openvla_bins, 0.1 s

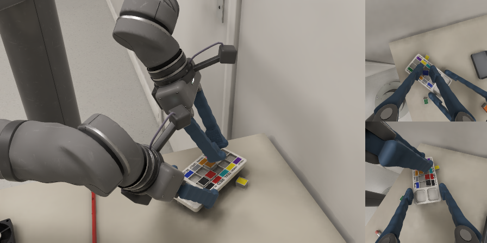R 10 111 687, 44 28 85, 76 39 -52, 75. L 60 48 705, 46 75 47, -19 60 -78, 18. Camera 1350, -2 -79 -61

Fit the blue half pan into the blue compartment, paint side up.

128 128 128 128 128 128 136 123 132 126 128 145 137 29
